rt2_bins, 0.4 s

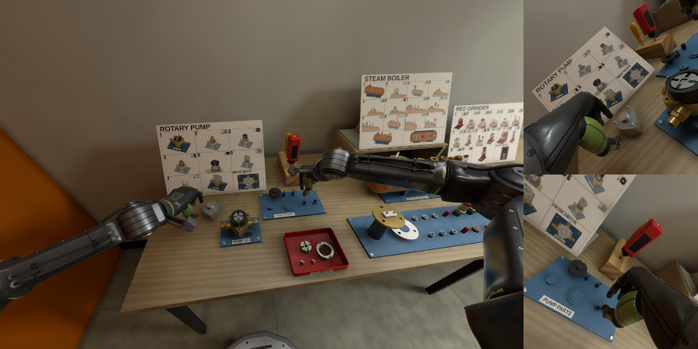R 535 -228 101, 0 0 -100, 100 0 0, 6, tips 15 31 123, 16 60 124, 6 44 74, -10 40 65, -21 40 59. L 515 152 88, 32 -11 -94, -88 33 -34, 23, tips 14 -20 125, 15 -74 125, 7 -44 74, -10 -40 66, -21 -39 60. Base. Head -8 40. Camera 106 -12 561, 76 -11 -65, -14 -99 0

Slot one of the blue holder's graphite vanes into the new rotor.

0 132 115 97 127 129 108 246 127 124 130 127 134 130 128 128 130 128 128 130 128 128 130 128 128 128 128 128 128 193 128 128 128 128 128 128 128 128 128 128 128 128 128 128 128 128 128 128 128 128
